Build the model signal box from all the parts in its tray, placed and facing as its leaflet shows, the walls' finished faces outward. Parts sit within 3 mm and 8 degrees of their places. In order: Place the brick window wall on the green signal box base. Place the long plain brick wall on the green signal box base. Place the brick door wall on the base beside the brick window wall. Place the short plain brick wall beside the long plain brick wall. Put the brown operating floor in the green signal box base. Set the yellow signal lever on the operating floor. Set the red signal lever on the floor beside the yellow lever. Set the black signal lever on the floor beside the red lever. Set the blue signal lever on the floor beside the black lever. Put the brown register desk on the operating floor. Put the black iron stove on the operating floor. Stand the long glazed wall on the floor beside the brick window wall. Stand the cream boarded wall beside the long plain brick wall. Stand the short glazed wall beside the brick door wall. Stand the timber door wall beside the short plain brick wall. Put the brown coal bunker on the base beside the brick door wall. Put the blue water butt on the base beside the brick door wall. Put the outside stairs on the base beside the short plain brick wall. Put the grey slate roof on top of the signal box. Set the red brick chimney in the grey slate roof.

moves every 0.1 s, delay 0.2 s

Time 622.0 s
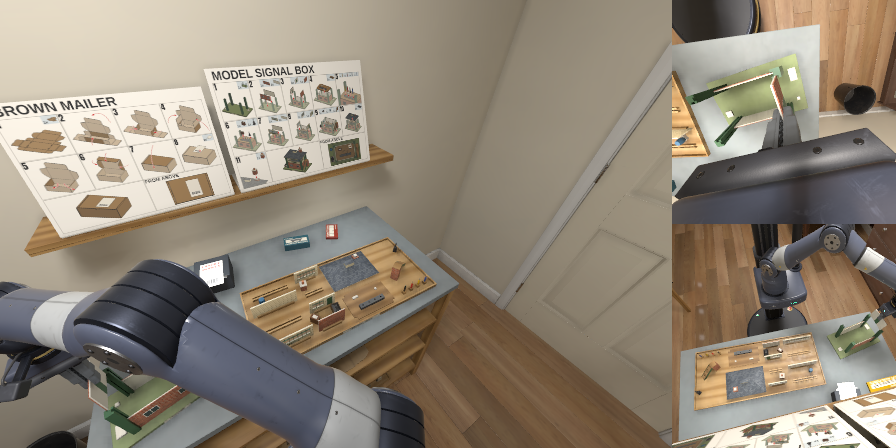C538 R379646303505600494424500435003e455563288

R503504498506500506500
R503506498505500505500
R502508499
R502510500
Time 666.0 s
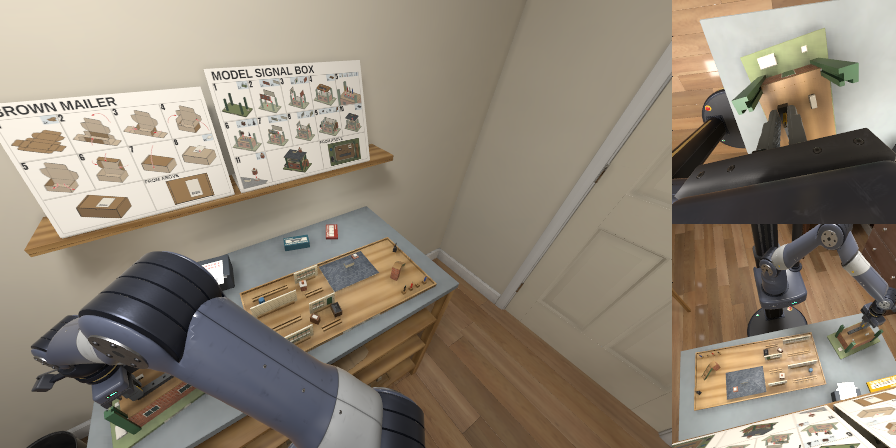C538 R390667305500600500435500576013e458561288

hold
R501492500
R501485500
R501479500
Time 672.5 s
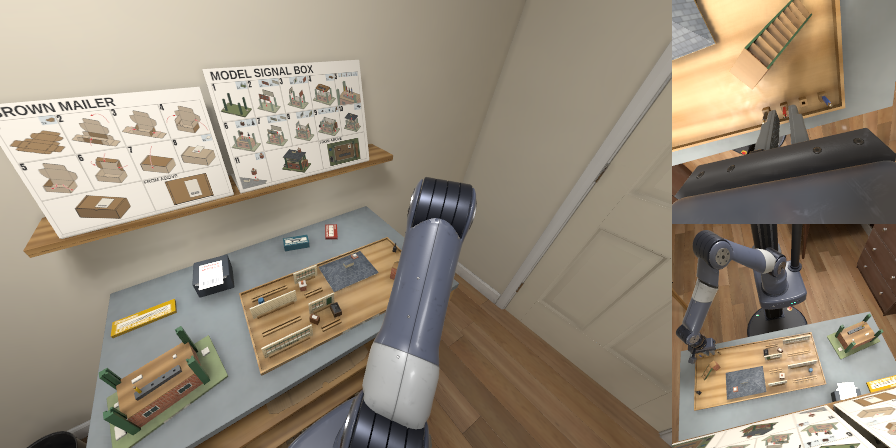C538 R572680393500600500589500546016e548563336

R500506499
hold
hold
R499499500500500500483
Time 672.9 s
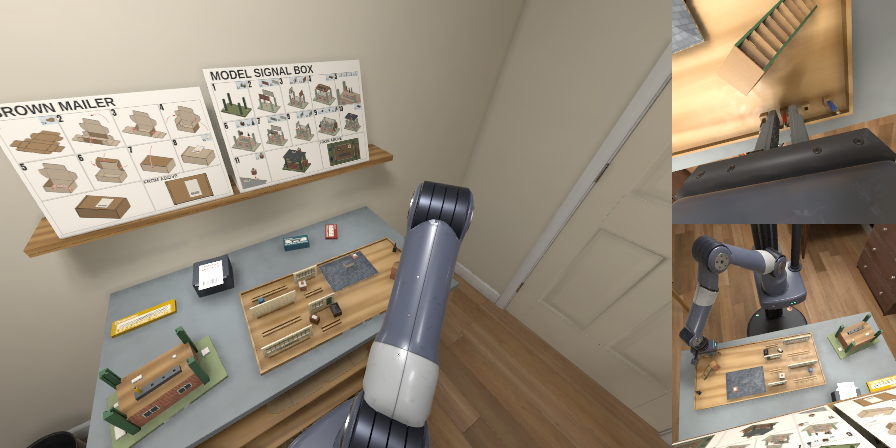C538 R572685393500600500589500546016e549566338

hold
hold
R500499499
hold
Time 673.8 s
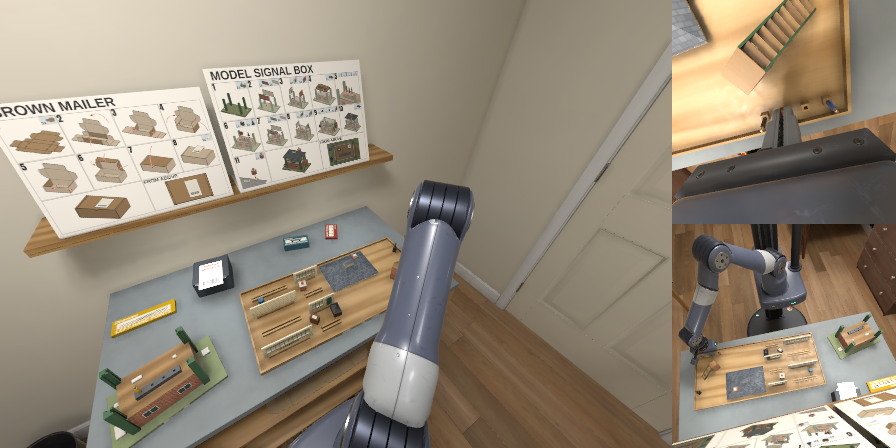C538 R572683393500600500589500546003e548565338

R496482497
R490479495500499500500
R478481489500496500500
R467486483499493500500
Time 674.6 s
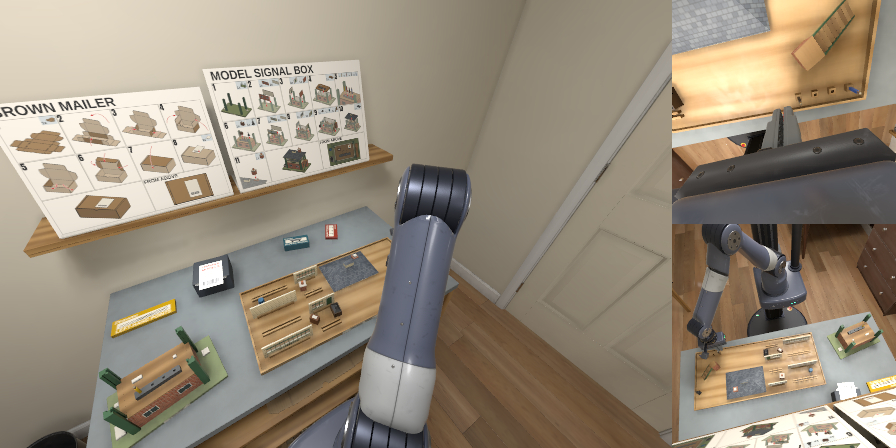C538 R556669385500600500583500556003e539553328

R452492476500487501500
R453491476500487501500
R452491476499486501500
R452492476499485500500
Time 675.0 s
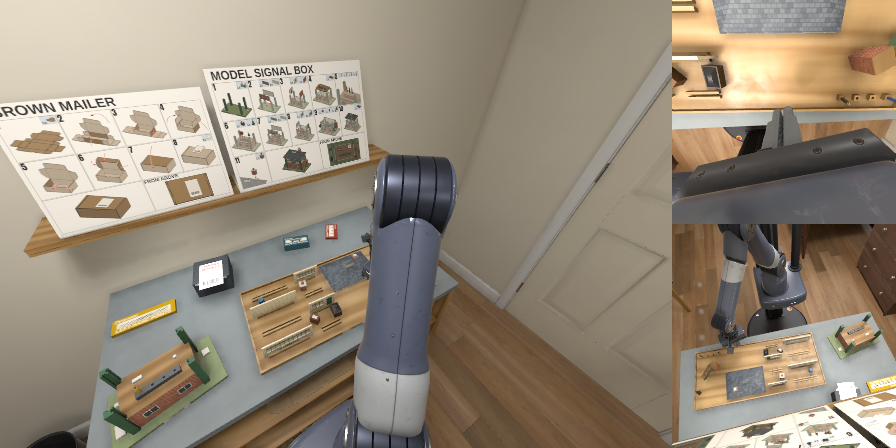C538 R535666376501600500571499571003e528545320

R452492476500484500500
R452492476500484501500
R452492476500484501500
R453492477500484501500
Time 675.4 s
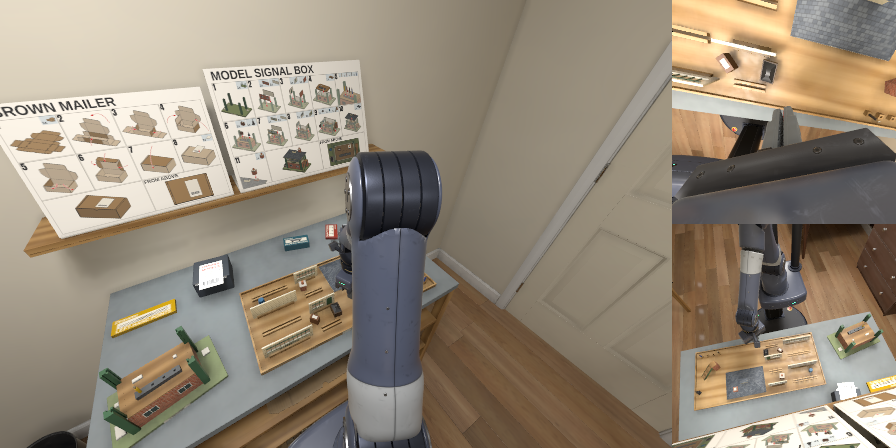C538 R514663366501600500553499585003e519541311

R452492477499484501500
R453492477499484501500
R453492477500484501500
R452492476500483500500
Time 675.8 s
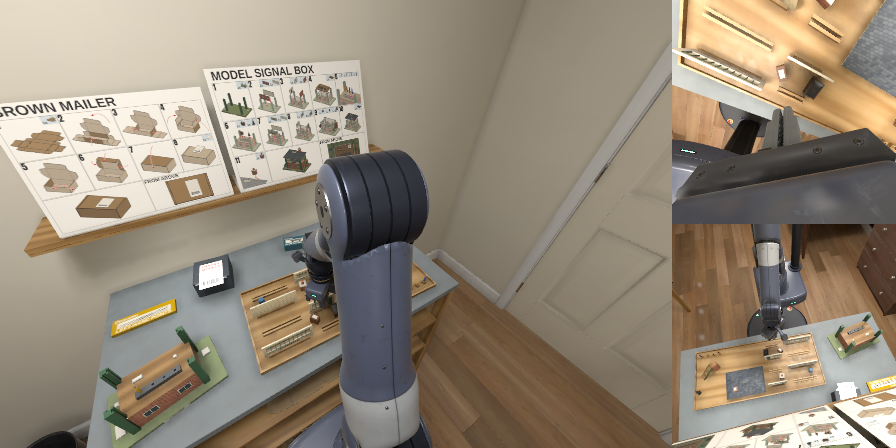C538 R493659356501600500531500595003e512538303

R453492478499483500500
R452491478499483501500
R452492477500484501500
R453492478500484501500
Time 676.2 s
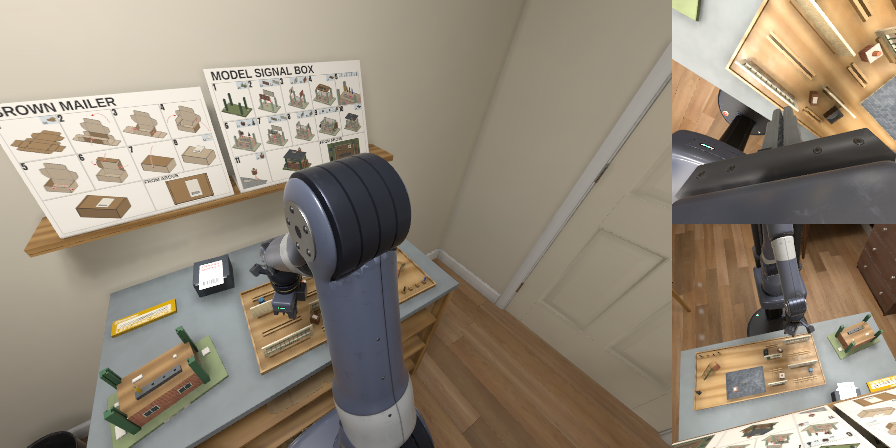C538 R472656346501600500506500600003e506537297

R453492478499484501500
R451492478499484501500
R451492477500485500500
R451492477500485500500
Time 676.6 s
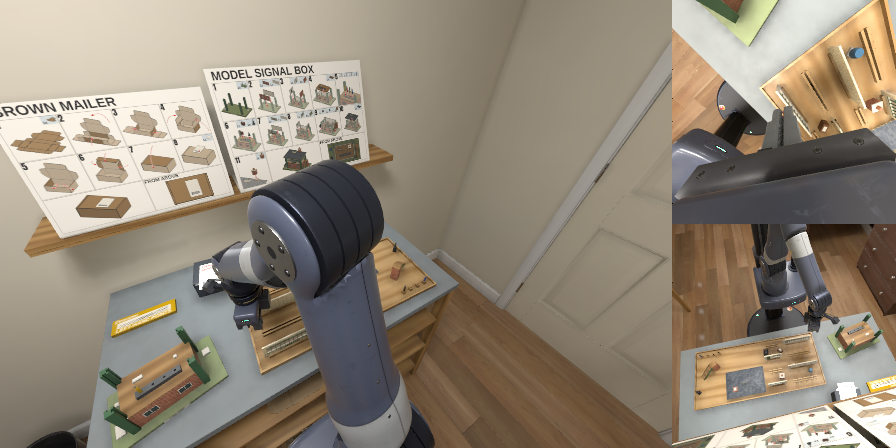C538 R452652336500600500482500598003e500537294

R451492477500485501500
R452492477499486501500
R453492477499487501500
R452492477500487501500
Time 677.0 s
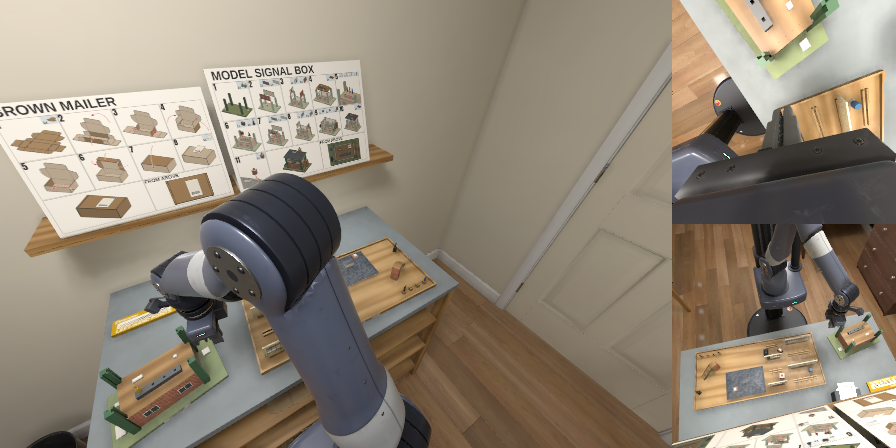C538 R431649326501600501461500592003e490540292

R452493477500486500500
R454495478500486500500
R457504480499489501500
R463514482499493501500
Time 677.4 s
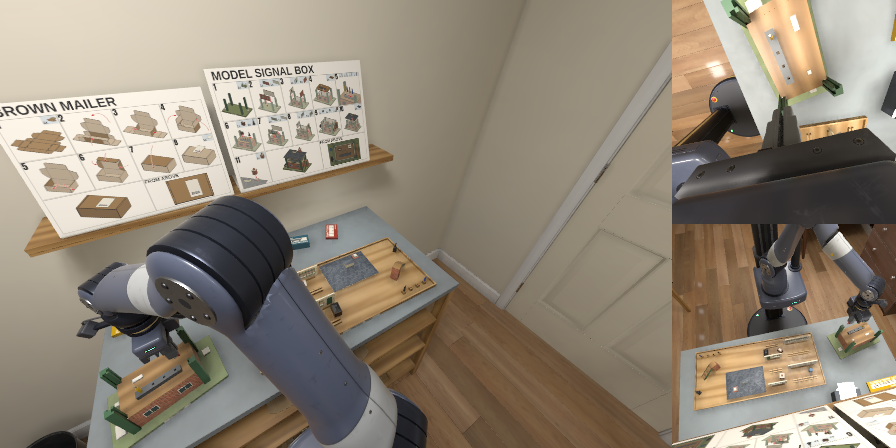C538 R409646316501600501443500582003e479544290

R474526487500496501500
R484533491
R493528496
R498520499
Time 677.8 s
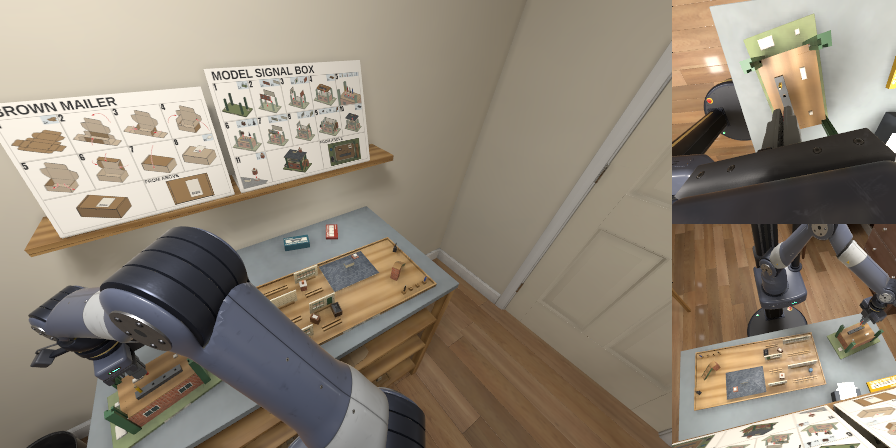C538 R395654309501600500435500576003e467553289

R501509500
R502503500
R502501500
hold
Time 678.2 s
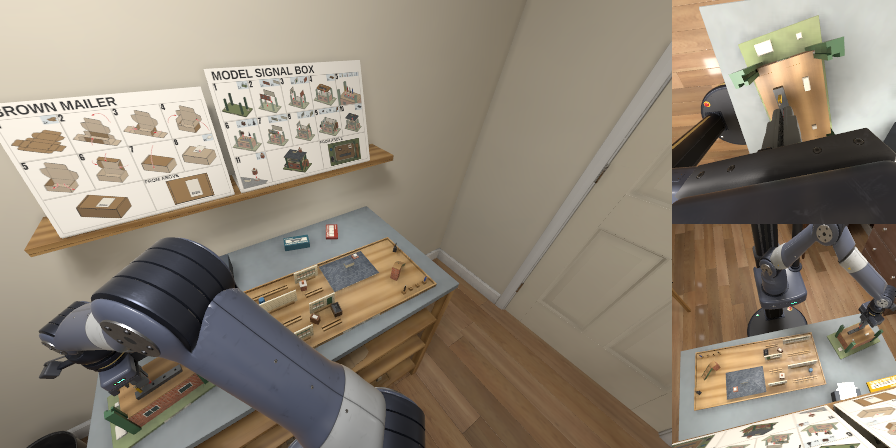C538 R394662309500600500435500576003e462557289

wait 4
R502499500
hold
hold
hold
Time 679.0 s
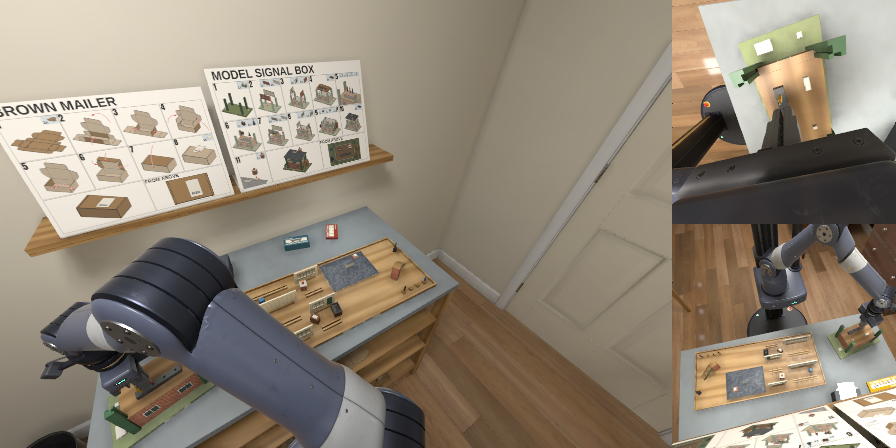C538 R394662309500600500435500576003e462557289

R501500500
R501502500
R501504500
R502505500
R501504500
R501503500
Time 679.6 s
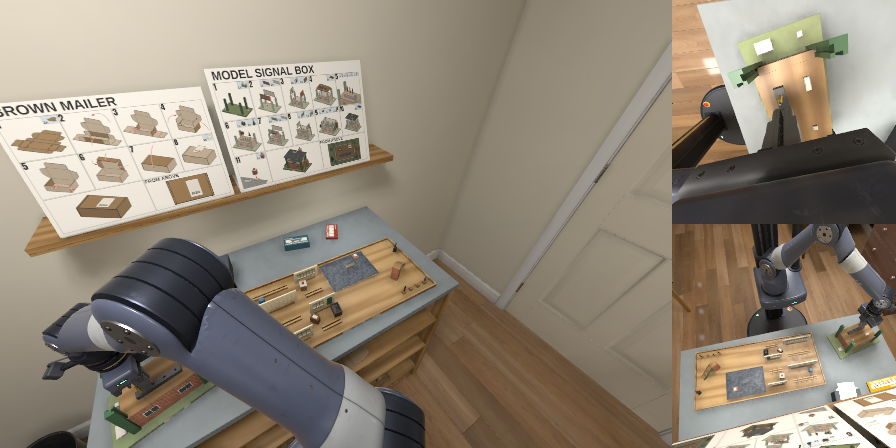C538 R394663309500600500435500576003e462557289

R501503500
R501504500
R501504500
R501503500
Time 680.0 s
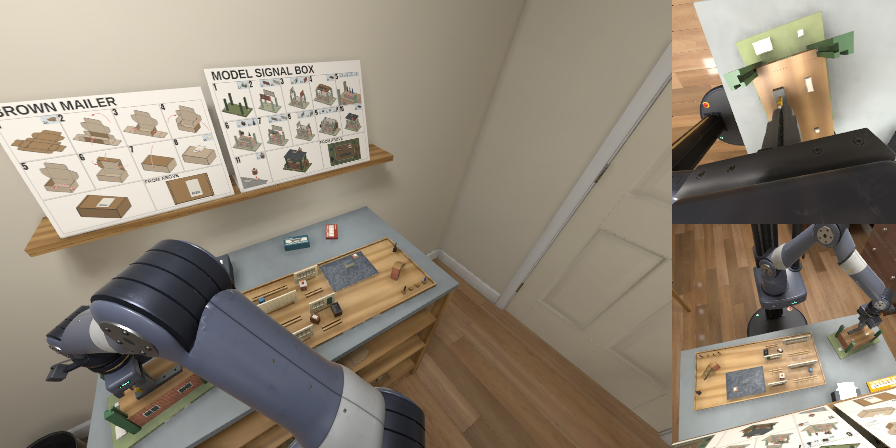C538 R394665309500600500435500576003e461558290

R502502500
hold
R501500500
hold
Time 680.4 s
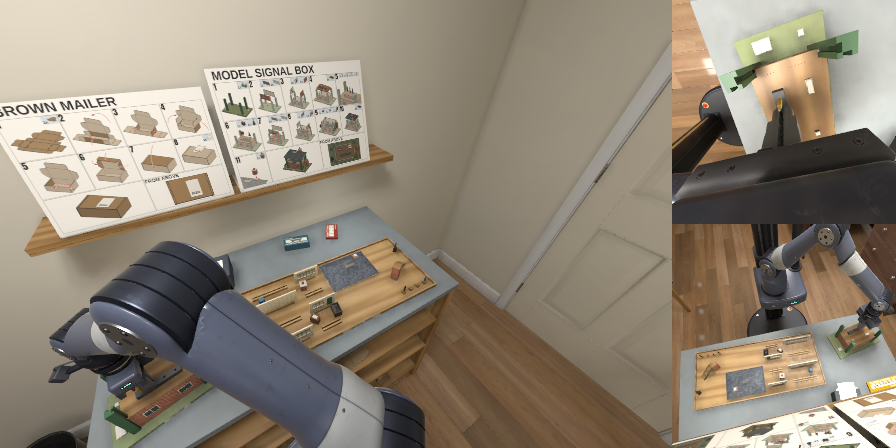C538 R394667309500600500435500576003e460558290

hold
R501500500500500500510
hold
hold
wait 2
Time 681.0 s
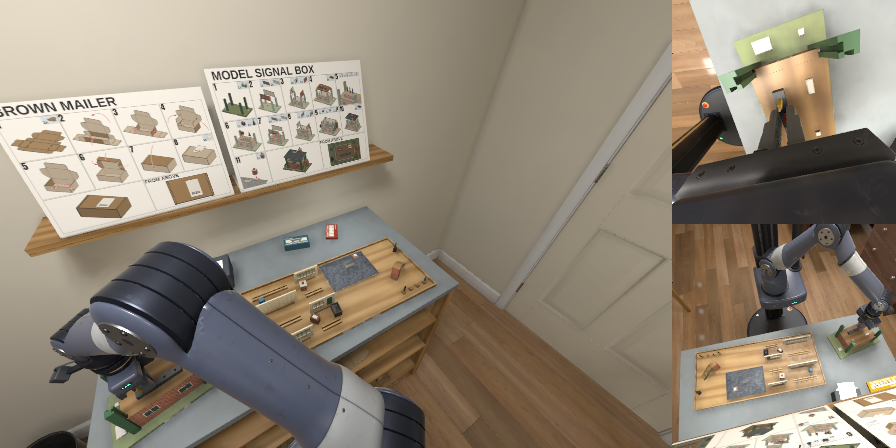C538 R394667309500600500435500576014e460559290

hold
R501492500
R501484500
R501479500
R501479500
R501481500
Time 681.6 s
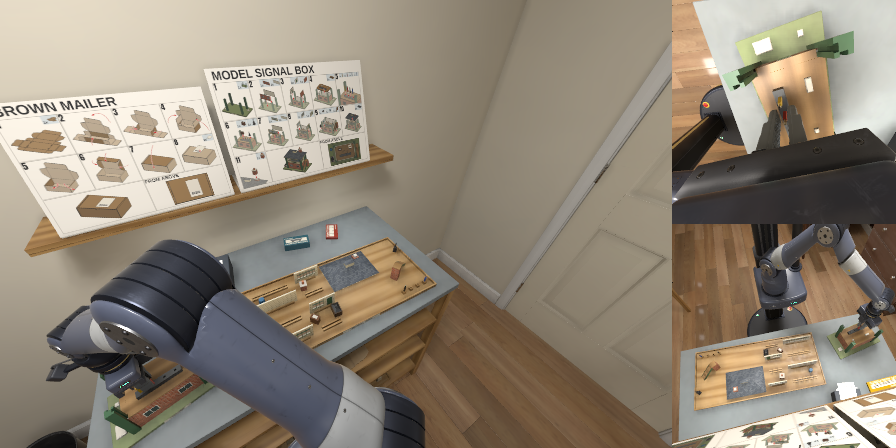C538 R394664309500600500435500576013e461557289

R503483501
R509480504
R517477507500501500503
R528484513500506500500
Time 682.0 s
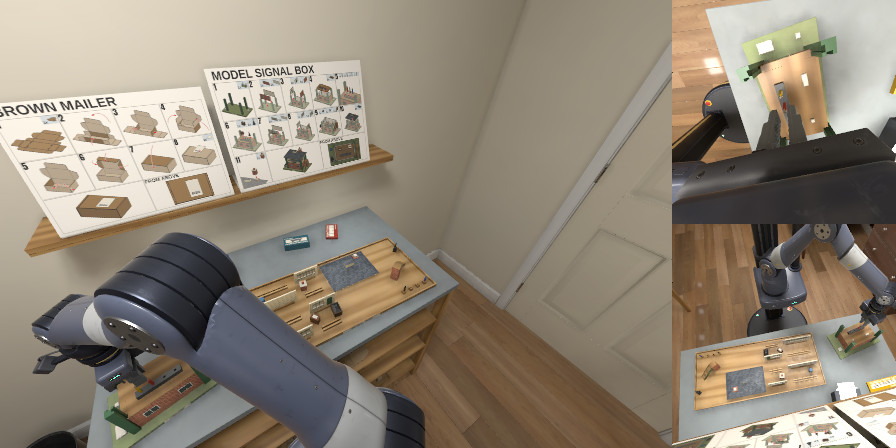C538 R394656309500600500435500576013e465554289

R538495518500510500500
R545503522500512500500
R547505522500512500500
R550506523500513499500
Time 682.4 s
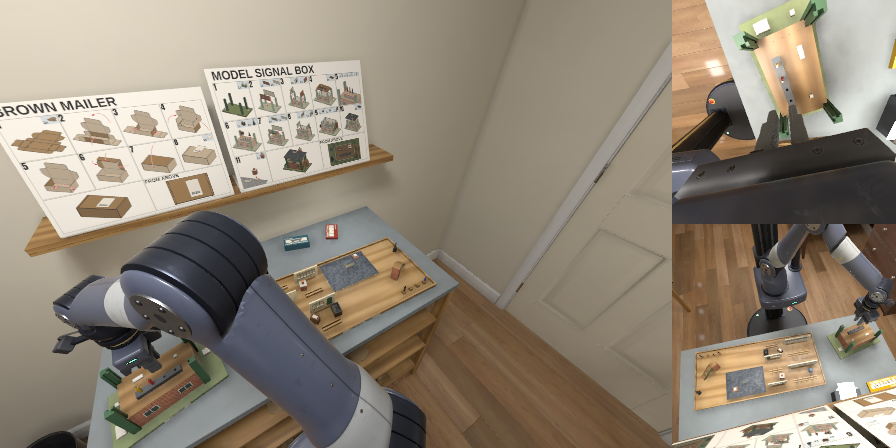C538 R406650314500600500441500581016e474548290

R550507523500513499500
R549507523500514500500
R549507523500515500500
R549507523500515500500
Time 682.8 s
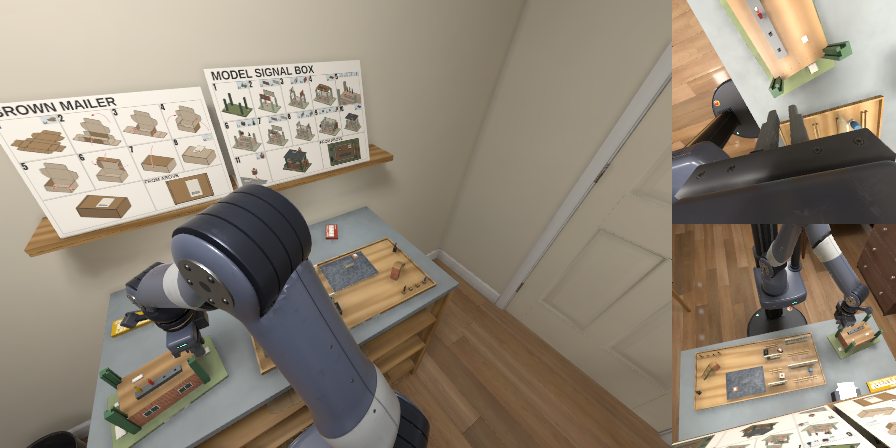C538 R426653324500600500458500591016e485542292

R549507523500515499500
R549507523501516499500
R548507523501516500500
R549507523500517500500
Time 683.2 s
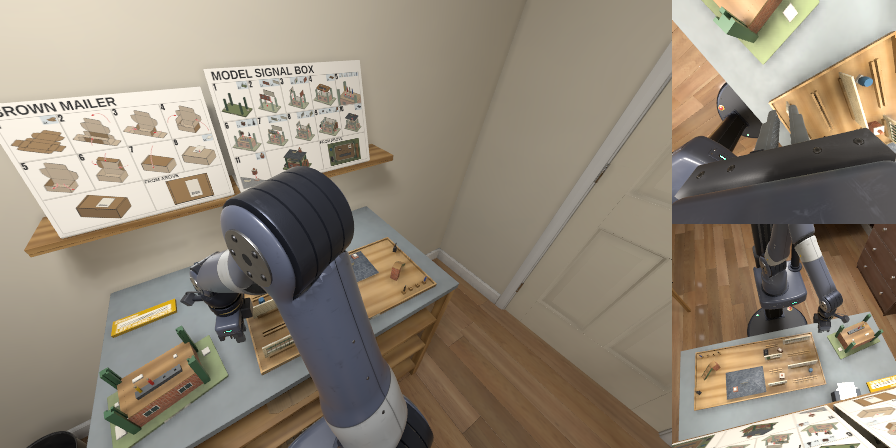C538 R447656334500600499479500598016e494539295

R548507523500517499500
R548507523500517499500
R548507523501517499500
R549507523501517499500
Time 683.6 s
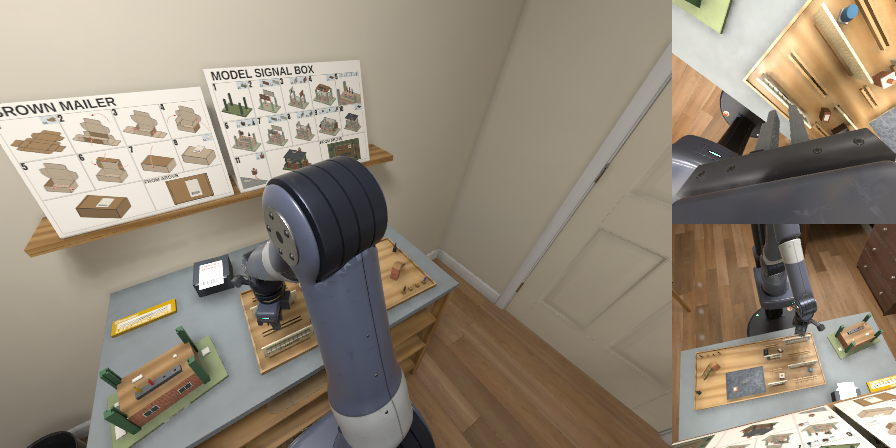C538 R468660343500600500504500600016e502538299

R549507524500518500500
R548507523500518500500
R548508524500517499500
R547507524501516499500
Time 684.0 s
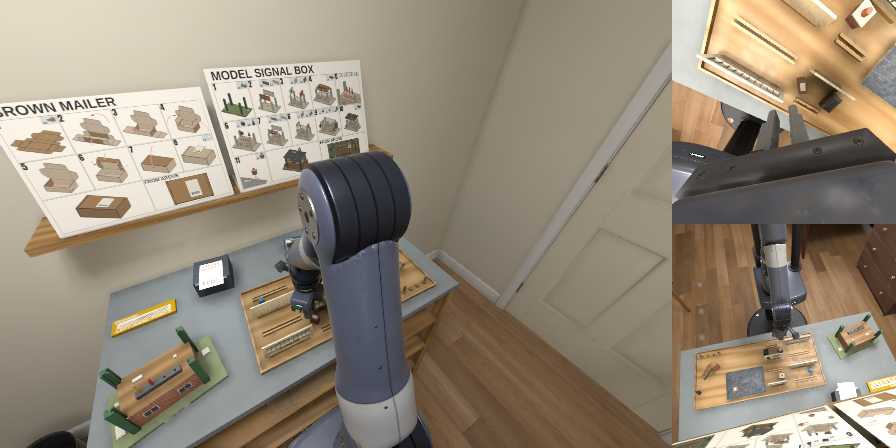C538 R488663353500600500530500595016e509538304

R548507524501516499500
R548507524500516499500
R548508524500516499500
R548508523500515500500
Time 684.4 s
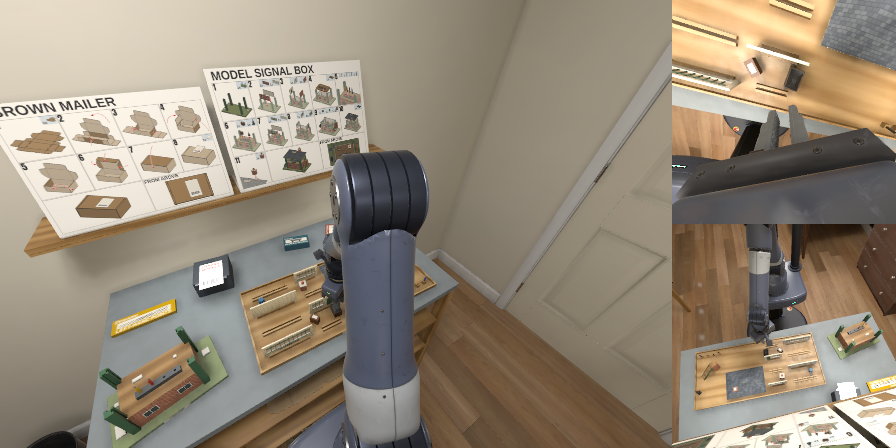C538 R509666363500600500553500585016e516541311

R548507523500515500500
R548507525500515499500
R547507524501513499500
R547508523501512499500
